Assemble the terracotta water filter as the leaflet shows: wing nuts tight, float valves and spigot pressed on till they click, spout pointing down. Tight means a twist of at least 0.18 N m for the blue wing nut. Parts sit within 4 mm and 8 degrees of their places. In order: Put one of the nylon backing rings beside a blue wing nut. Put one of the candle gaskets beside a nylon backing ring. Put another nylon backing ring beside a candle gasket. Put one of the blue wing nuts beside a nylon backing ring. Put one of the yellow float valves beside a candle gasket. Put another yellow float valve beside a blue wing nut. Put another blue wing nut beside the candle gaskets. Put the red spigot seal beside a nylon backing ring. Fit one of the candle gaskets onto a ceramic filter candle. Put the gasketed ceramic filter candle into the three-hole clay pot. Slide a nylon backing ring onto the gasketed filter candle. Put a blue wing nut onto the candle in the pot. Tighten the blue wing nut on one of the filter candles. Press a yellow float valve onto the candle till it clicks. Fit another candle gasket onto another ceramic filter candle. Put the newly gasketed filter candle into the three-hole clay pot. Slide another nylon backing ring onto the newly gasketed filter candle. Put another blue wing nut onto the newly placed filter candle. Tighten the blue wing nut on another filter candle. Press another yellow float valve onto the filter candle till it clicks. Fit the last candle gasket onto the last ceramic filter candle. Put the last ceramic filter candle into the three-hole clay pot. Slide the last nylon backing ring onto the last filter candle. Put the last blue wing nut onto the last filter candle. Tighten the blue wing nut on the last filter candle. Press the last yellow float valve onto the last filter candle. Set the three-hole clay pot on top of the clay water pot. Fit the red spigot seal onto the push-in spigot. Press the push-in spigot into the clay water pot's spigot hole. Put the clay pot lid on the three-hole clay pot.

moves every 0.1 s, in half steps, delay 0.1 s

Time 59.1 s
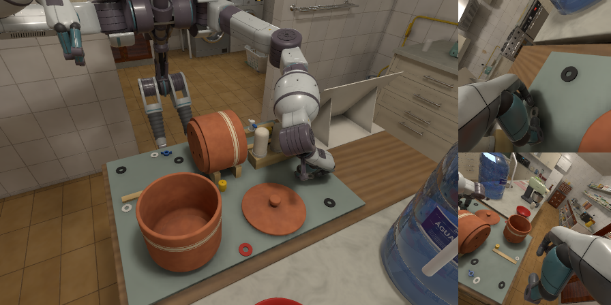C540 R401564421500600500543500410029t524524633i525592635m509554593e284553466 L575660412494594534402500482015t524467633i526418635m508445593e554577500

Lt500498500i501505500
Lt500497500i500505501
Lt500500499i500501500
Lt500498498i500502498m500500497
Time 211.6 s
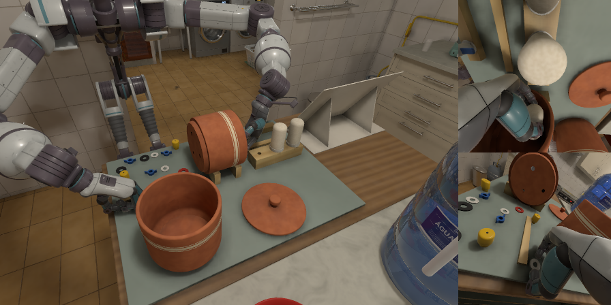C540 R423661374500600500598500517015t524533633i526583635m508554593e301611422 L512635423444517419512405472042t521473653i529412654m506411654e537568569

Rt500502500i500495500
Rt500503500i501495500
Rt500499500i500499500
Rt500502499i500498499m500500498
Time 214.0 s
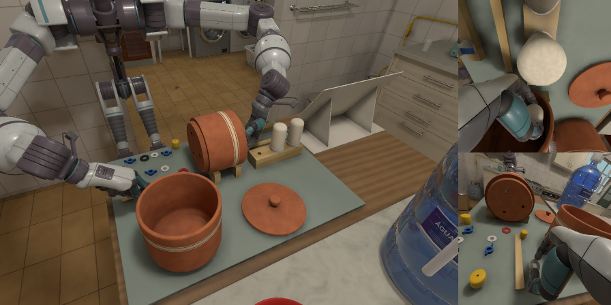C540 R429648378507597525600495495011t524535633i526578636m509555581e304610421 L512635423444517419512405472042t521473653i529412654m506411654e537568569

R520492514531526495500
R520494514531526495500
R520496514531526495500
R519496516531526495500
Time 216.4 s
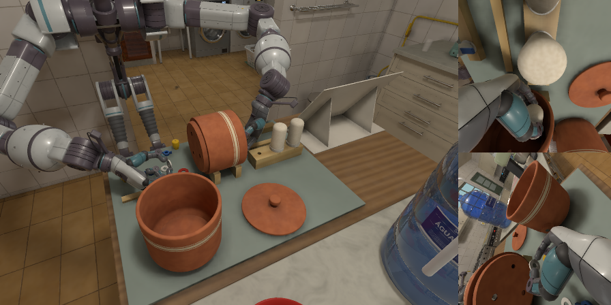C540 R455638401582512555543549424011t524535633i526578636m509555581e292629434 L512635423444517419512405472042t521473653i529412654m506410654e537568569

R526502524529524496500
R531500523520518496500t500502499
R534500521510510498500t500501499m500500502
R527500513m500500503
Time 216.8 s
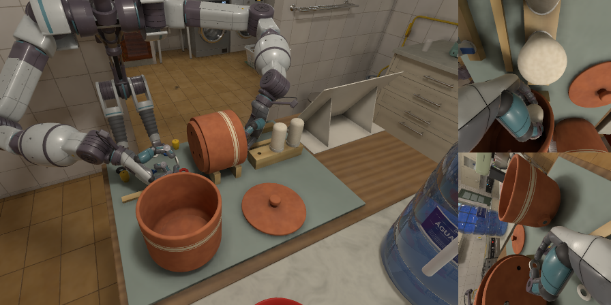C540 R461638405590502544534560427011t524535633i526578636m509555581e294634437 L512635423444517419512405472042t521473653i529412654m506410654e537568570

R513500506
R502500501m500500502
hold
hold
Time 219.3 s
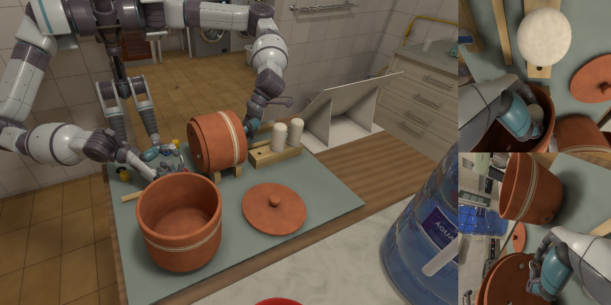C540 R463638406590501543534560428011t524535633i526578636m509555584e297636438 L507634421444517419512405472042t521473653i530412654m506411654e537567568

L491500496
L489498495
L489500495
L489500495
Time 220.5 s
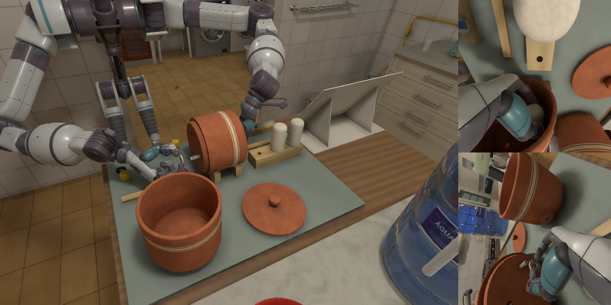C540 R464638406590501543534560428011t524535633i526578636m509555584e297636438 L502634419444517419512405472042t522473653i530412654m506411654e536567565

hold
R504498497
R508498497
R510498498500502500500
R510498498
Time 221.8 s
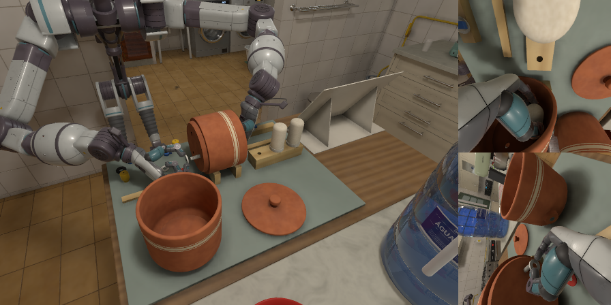C540 R468636405591501541532560427011t524535633i526578636m509555584e302637438 L502634419444517419512405472042t522473653i530412654m506411654e536567565

R507500499
R505500503
R507500503
R507498503
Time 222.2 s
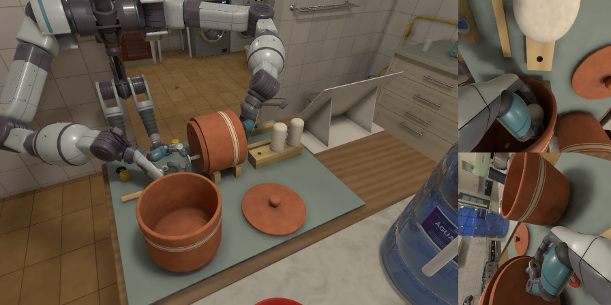C540 R470636404591501541532560427011t524535633i526578636m509555584e304637437 L502634419444517419512405472042t522473653i530412654m506411654e536567565

R507498503
R506500505
R509500504e505498498
R509500504e507498499
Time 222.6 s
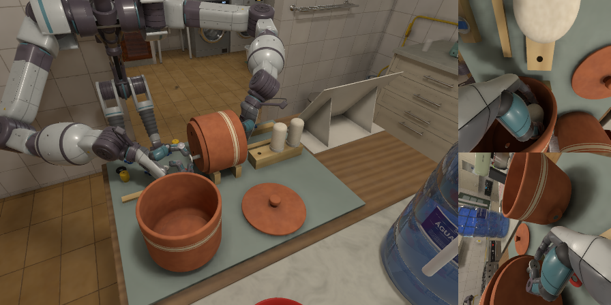C540 R471636405591501541532560427011t524535633i526578636m509555584e305638438 L502634419444517419512405472042t522473653i530412654m506411654e536567565

R511498505e509500500
R510500507e510504502
R511500505e509504500
R509500504e509502500
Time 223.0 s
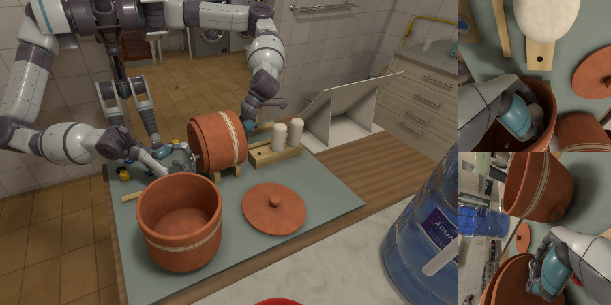C540 R474636406591501541532560427011t524535633i526578636m509555584e307638437 L502634419444517419512405472042t522473653i530412654m506411654e536567565

R511500505
R511498505
R511500505
R509500504
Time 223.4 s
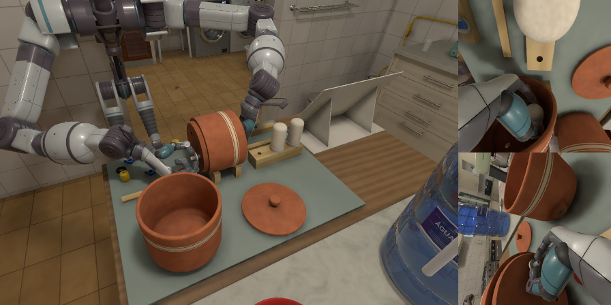C540 R476636407591501541532560427011t524535633i526578636m509555584e309638437 L502634419444517419512405472042t522473653i530412654m506411654e536567565

hold
hold
hold
Ri500498499
Rt500501500i500499500
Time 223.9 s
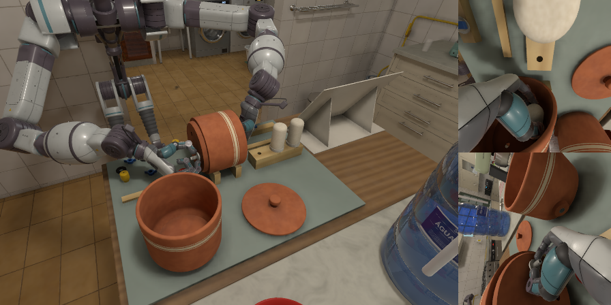C540 R477636408591501541532560427011t524535633i526578636m509555584e310639438 L502634419444517419512405472042t522473653i530412654m506411654e536567565

Rt500499500i500501500
hold
Rt500498500i500502500
Rt500497500i499505500m500500503
Rt500494501i499508500m500500505
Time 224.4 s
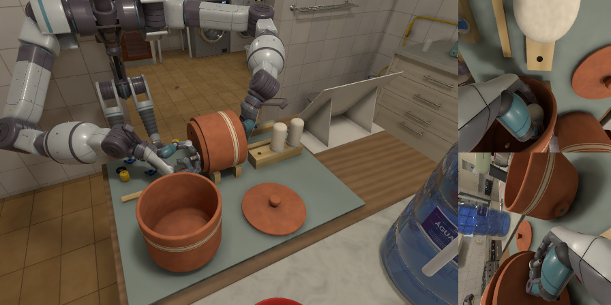C540 R477636408591501541532560427013t524534633i526579636m509555584e310639438 L502634419444517419512405472042t522473653i530412654m506411654e536567565

Rt500496500m500500506 Lt502471492i499519495
Rt500498500m500500505
hold
Rm500500502
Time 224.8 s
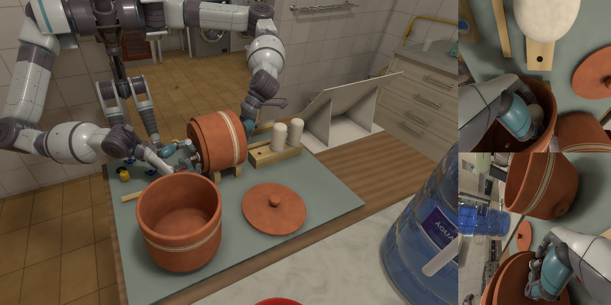C540 R477636408591501541532560427021t524529634i525587636m509555591e310639438 L502634419444517419512405472042t522473653i530412654m506411654e536567565

hold
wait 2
R495500497
R477500489
R457500484499500502500t500501500i500499500
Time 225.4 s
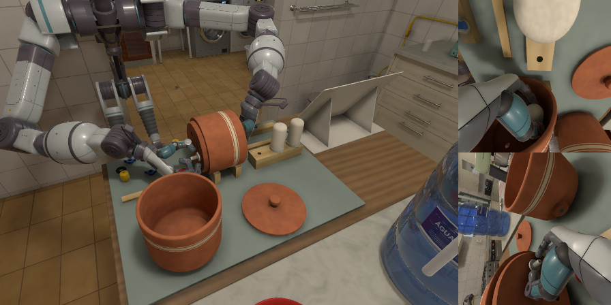C540 R476636407591501541532560427021t524529633i525587636m509555592e310639438 L502634419444517419512405472042t522473653i530412654m506411654e536567565

R441496485491496509500
R436494494483492516500e440454476
R439490502478488523500
R447494513475486526500
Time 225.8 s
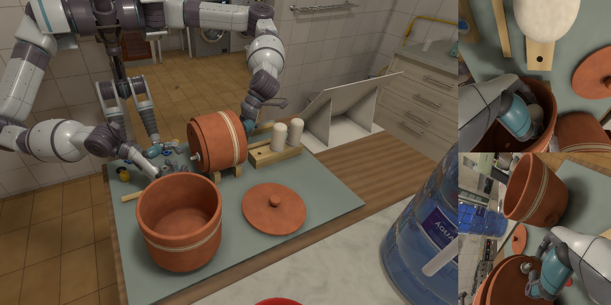C540 R464636405589512543530557423020t524530633i525586636m509555592e300634435 L502634419444517419512405472042t522473653i530412654m506411654e536567565

R452494517473486529500
R453498520473486529500
R452498517473486529500
R451502519473484529500
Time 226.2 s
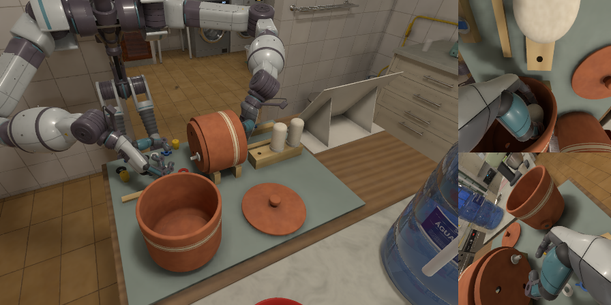C540 R454636409581537546527547416020t524530633i525586636m509555592e292624431 L502634419444517419512405472042t522473653i530412654m506411654e536567565

R453502520473484529500
R452504522473484529500e477452483
R454506522473484529500e481454484
R454504522473484529500e483458485
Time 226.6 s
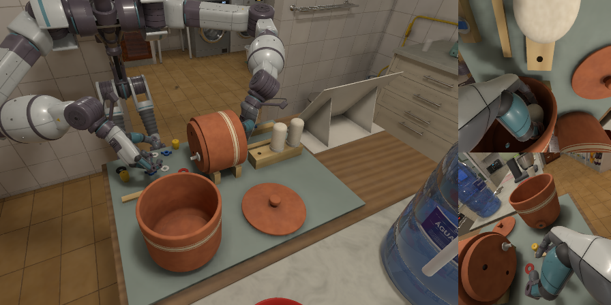C540 R443638412566560544527536411020t524530633i525586636m509555592e286615428 L502634419444517419512405472042t522473653i530412654m506411654e536567565

R456506523474486527500e486464487
R454508522474486527500
R456508523473484529500
R455506525473484529500
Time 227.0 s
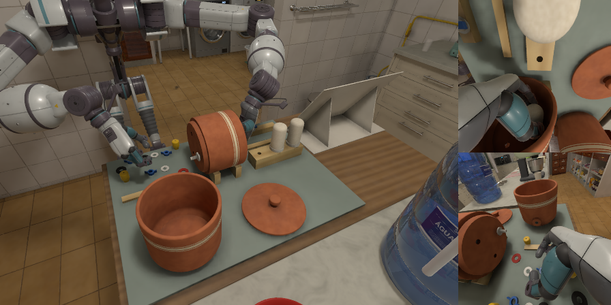C540 R433640417549579536531524408020t524530633i525586636m509555592e283608425 L502634419444517419512405472042t522473653i530412654m506411654e536567565

R455510525473486529500
R455510525473486529500
R457510526473486529500
R457510526473486529500e505474489
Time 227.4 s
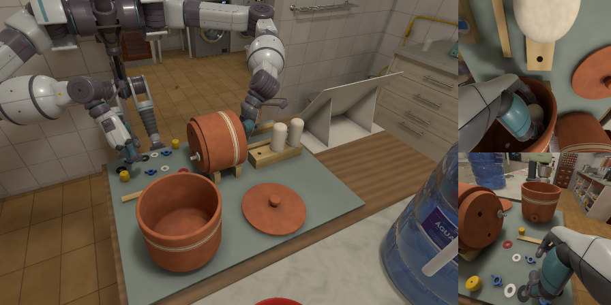C540 R422643421529593523536512408020t524530633i525586636m509555592e282603424 L502634419444517419512405472042t522473653i530412654m506411654e536567565

R457512526473486529500
R457514526476486528500
R460522523478488527500
R469528519481490522500
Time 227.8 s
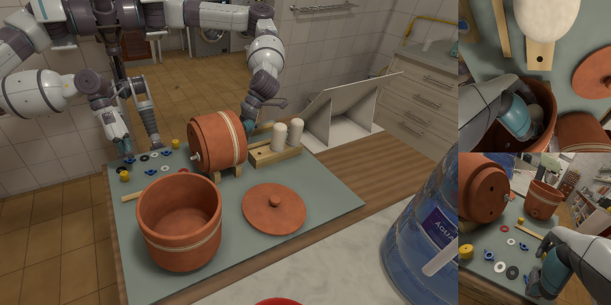C540 R412646426509599507544503410020t524530633i525586636m509555592e282599422 L502634419444517419512405472042t522473653i530412654m506411654e536567565

R481536511489494515500
R493536506495496506500
R497524501 Lt501471492
hold
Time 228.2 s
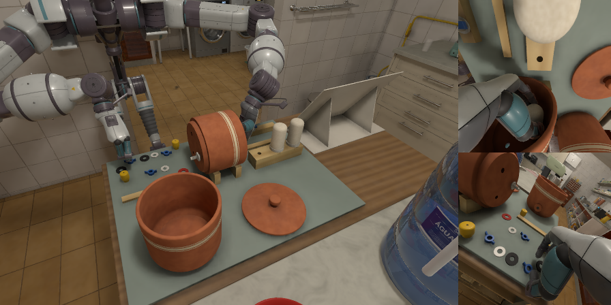C540 R409652427500600499547499412020t524530633i525586636m509555592e283600422 L502634419444517419512405472042t522473653i530412654m506411654e536567565

hold
hold
hold
R502504501
R502508501
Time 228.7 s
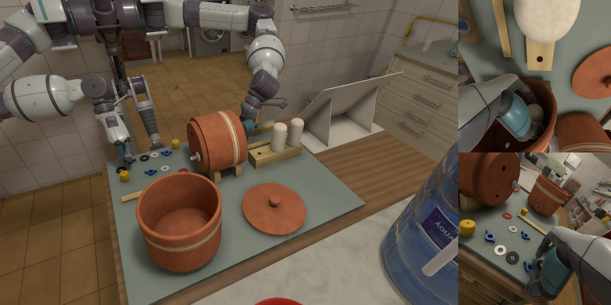C540 R408653427500600499547500412020t524530633i525586636m509555592e283601423 L502634419444517419512405472042t521473653i530412654m506410654e536567565

R502510501e503498499
R503510499
R503508499
R500510500
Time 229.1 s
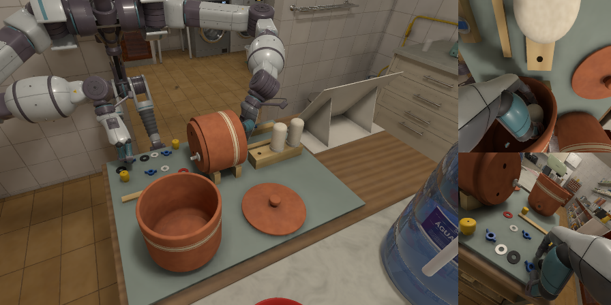C540 R409654427500600499547500412020t524530633i525586636m509555592e283601423 L502634419444517419512405472042t521473653i530412654m506410654e536567565

R500510500
R500510500
R502510501
R500510500
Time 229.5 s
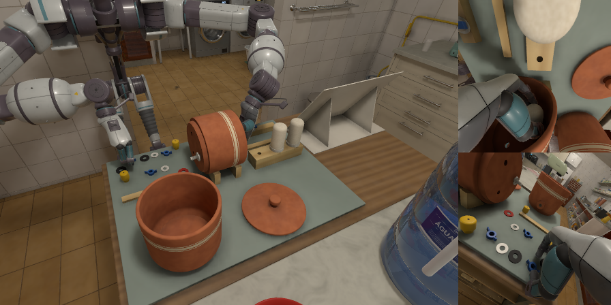C540 R409657427500600500548500412020t524530633i525586636m509555592e283602423 L502634419444517419512405472042t521473653i530412654m506410654e536567565

R500510500
R498510499
R500510500
R500510500
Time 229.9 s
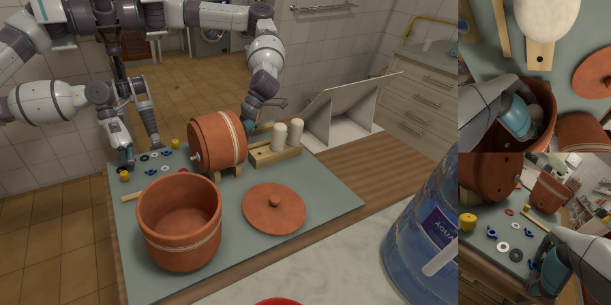C540 R409659427500600500548500412020t524530633i525586636m509555592e283603423 L502634419444517419512405472042t521473653i530412654m506410654e536567565

R500506500
R498504499
R497504501
R499506502
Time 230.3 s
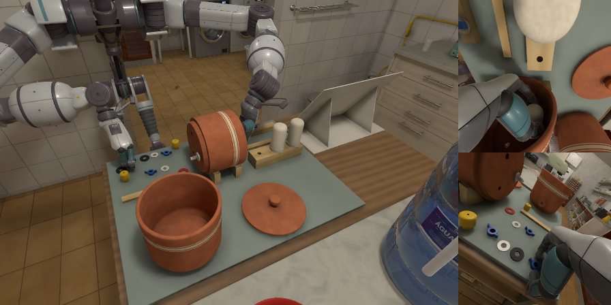C540 R409660427500600500547500412020t524530633i525586636m509555592e283604424 L502634419444517419512405472042t521473653i530412654m506410654e536567565

R500506500
R500504500
R500500500
Ri500501500
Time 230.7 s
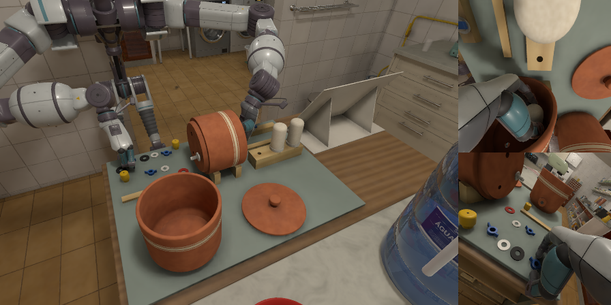C540 R409661427500600499547499412020t524530633i525586635m509555592e283604424 L502634419444517419512405472042t521473653i530412654m506410654e536567565

hold
hold
hold
hold
Rt500502500i500499500
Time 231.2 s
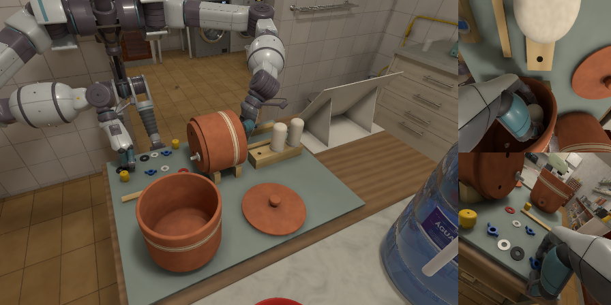C540 R409661427500600500547500412020t524530633i525586635m509555592e283604424 L502634419444517419512405472042t521473653i530412654m506410654e536567565

Rt500505500i501495500
hold
Ri501495500
Ri500495500
Ri500495500
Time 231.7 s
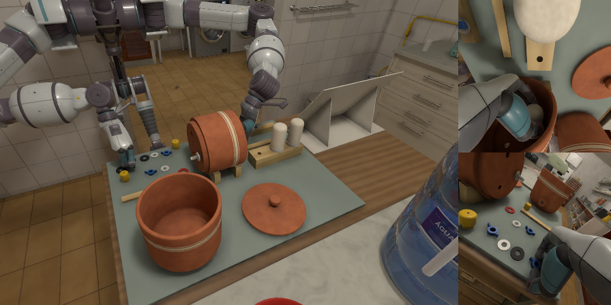C540 R409661427500600500547500412013t524535634i526581635m509555592e283604424 L502634419444517419512405472042t521473653i530412654m506410654e536567565

Rt500502499i500495500 Lt503471493
Rt500503499i501495500
Rt500499500i500499500
Rt500501499i500498499
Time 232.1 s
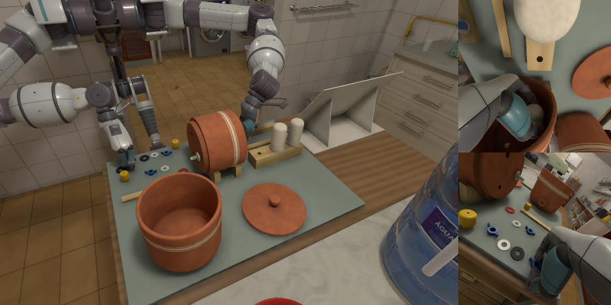C540 R409661427500600500547500412009t524536633i526576635m509555592e283604424 L502634419444517419512405472042t521473653i530412654m506411654e536567565

R500502500t500504498i500496497m500500496
R500504500t501507497i501494497
Rt501506498 Lt502472492
R500502500t501506498i501494498m500500496
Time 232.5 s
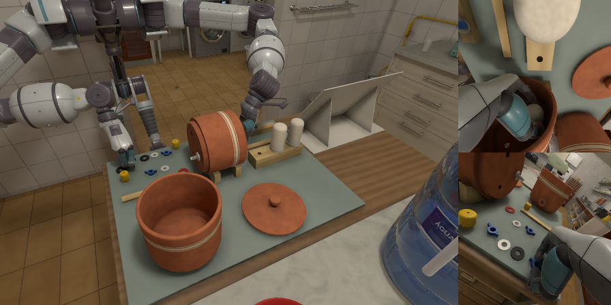C540 R409661427500600500547500412008t524537632i527575634m509555590e283605424 L502634419444517419512405472042t521473653i530412654m506411654e536567565

Rm500500496
Rm500500496
Rm500500496
R500504500 Lt503471492
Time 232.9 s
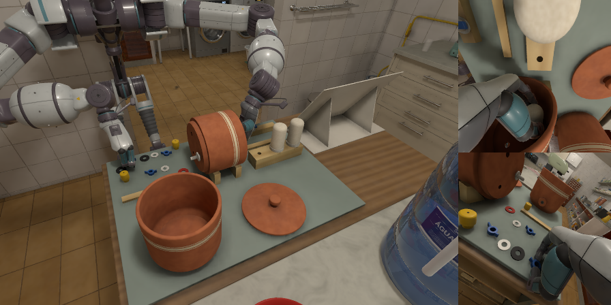C540 R409661427500600499547500412007t524537632i527575634m509555585e283605424 L502634419444517419512405472042t521473653i530412654m506411654e536567565

Rm500500496
hold
Rm500501497
R500502500
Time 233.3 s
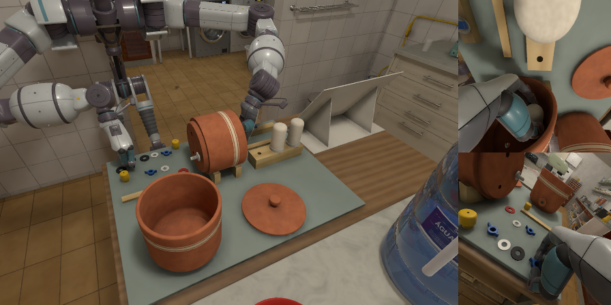C540 R409661427500600499547499412007t524537632i527575634m509555581e283605424 L502634419444517419512405472042t522473653i530412654m506411654e536567565

R500494500
R500482500
R500460500
R503444499503502499500
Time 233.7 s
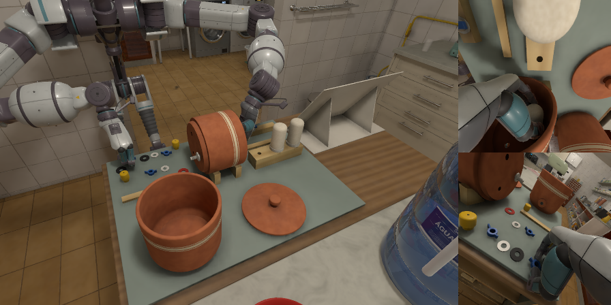C540 R409659427500600500548500412008t524537632i527575635m509556579e283604424 L502634419444517419512405472042t522473653i530412654m506411654e536567565

R513446491511506490500e497478492
R526460483520508481500e490486498
R533474476525512474500e487498505 L500500500
R536482475526512473500
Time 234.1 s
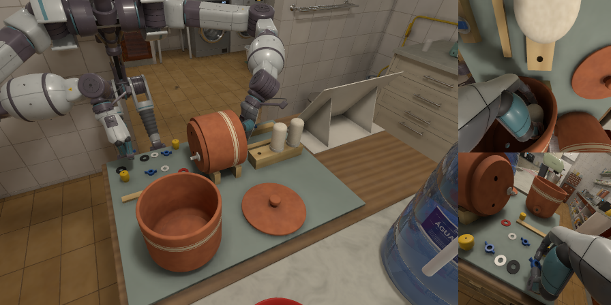C540 R413649425509599509544504410008t524537632i527575635m509556579e282601423 L502634419444517419512405472042t522473653i530412654m506411654e536567565

R536486475526512473500
R535488477526514473500
R535490477527514471500
R535490477527514471500
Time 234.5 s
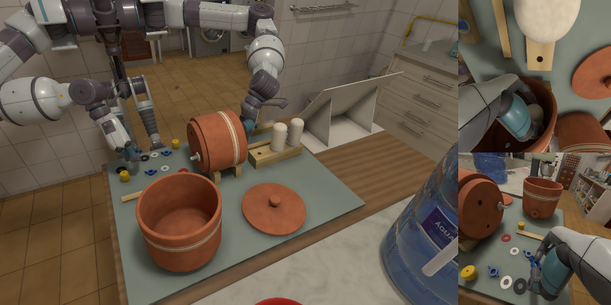C540 R422646421528593525537514408008t524537632i527575635m509556579e281603424 L502634419444517419512405472042t522473653i530412654m506411654e536567565

R533490476527514471500e490518511
R535490477527514471500e495518511
R535492477526514473500
R536490480524512472500
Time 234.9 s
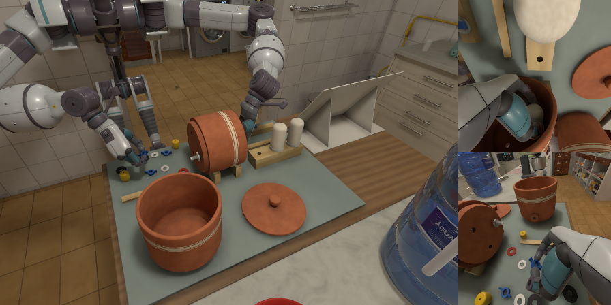C540 R430643417548579538531525409008t524537632i527575635m509556579e280607426 L502634419444517419512405472042t522473653i530412654m506411654e536567565

R536494480524512472500
R536494480527514471500
R536494480527514471500
R536494480526514473500
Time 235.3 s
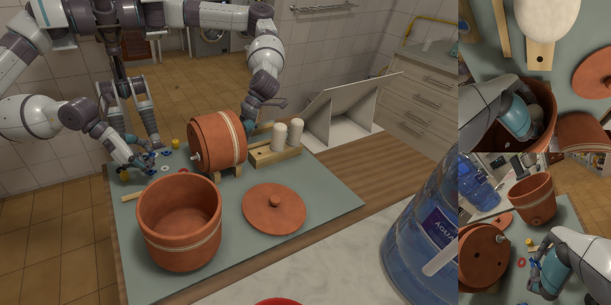C540 R438641413566560546529536412008t524537632i527575635m509556579e281613429 L502634419444517419512405472042t522473653i530412654m506411654e536567565

R536494480526514473500e512532512
R537498482526514473500e514534513
R538498480527514471500
R537502482527514471500
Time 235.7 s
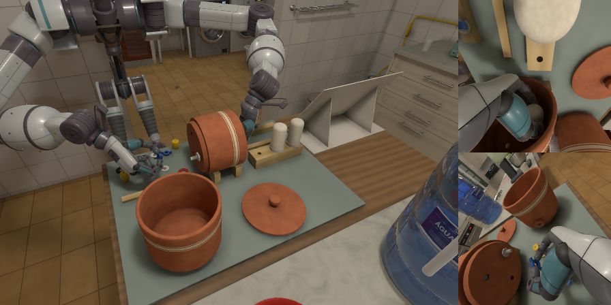C540 R447639409579537549529547417008t524537632i527575635m509556579e283619431 L502634419444517419512405472042t522473653i530412654m506411654e536567565

R537502482526514473500
R537504482526514473500
R542506487525514474500
R542508491524512478500
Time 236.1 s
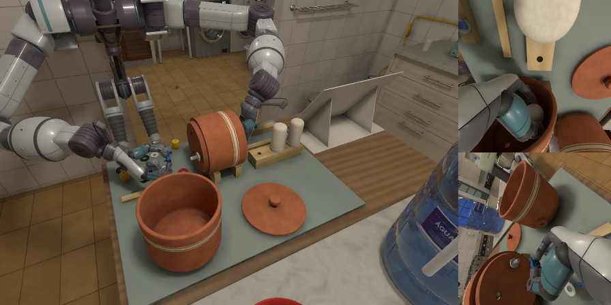C540 R455638405588512546532557424008t524537632i527575635m509556579e288628435 L502634419444517419512405472042t522473653i530412654m506411654e536567565

R544506501516508485500
R540502510509506491500e534522507
R526500510e521512503
R509498504
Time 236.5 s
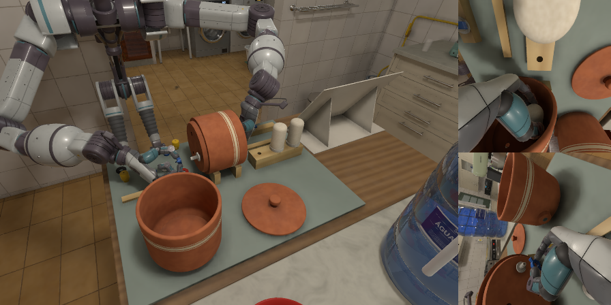C540 R464638406591499542534561429008t524537632i527575635m509556579e296636438 L502634419444517419512405472042t522473653i530412654m506411654e536567565

hold
hold
hold
R504498500
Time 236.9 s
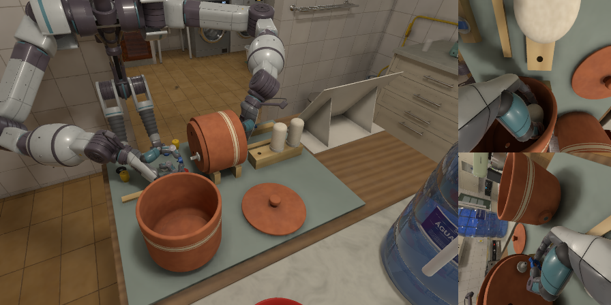C540 R464638406591499541533561428008t524537632i527575635m509556579e297636438 L502634419444517419512405472042t522473653i530412654m506411654e536567565

R507496499499500502500
R510496498499502502500
R511496496
R512496497499502502500
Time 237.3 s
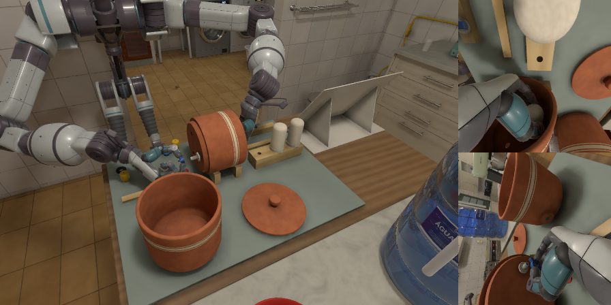C540 R466638406591499541532561428008t524537632i527575635m509556579e298636438 L502634419444517419512405472042t522473653i530412654m506411654e536567565

R511494496
R510496498499502502500
R510496498
R510496498499502502500
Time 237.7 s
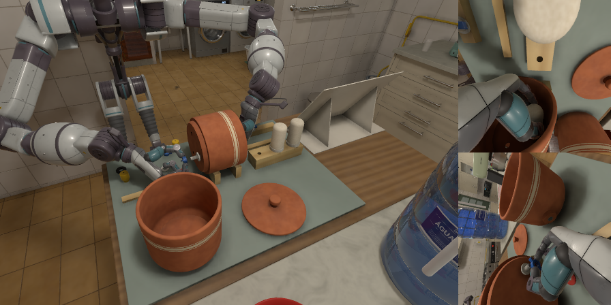C540 R468637405592501540531561427008t524537632i527575635m509556579e301637438 L502634419444517419512405472042t522473653i530412654m506411654e536567565

R511496496
R510496498
R509498500
R507500503
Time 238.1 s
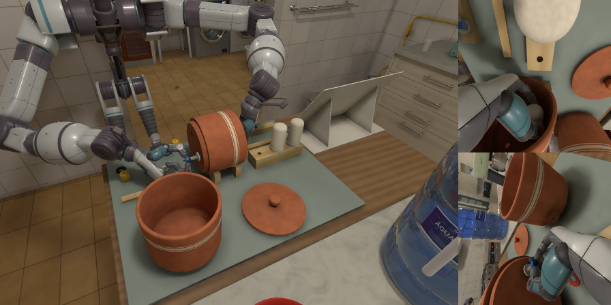C540 R470636404592501539530561427008t524537632i527575635m509556579e303637437 L502634419444517419512405472042t522473653i530412654m506411654e536567565

R507500503
R505498503
R505498503
R507500503
